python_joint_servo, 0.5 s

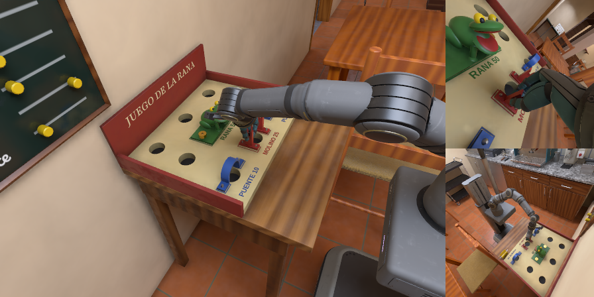R joints -32 56 -44 74 -2 62 95, 569 -58 69, 0 0 -100, -1 -100 0, 7, tips 12 28 105, 18 47 106, 3 48 105. Torso joints 477. Base. Camera 315 493 623, 38 -60 -70, -88 -47 -8
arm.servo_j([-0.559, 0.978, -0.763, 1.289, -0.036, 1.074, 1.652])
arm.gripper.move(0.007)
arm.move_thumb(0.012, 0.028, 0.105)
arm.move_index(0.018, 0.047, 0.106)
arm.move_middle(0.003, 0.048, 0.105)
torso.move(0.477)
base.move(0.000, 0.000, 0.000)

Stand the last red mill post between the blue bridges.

arm.servo_j([-0.558, 0.986, -0.760, 1.290, -0.033, 1.067, 1.656])
arm.gripper.move(0.000)
arm.move_thumb(0.012, 0.030, 0.104)
arm.move_index(0.018, 0.046, 0.105)
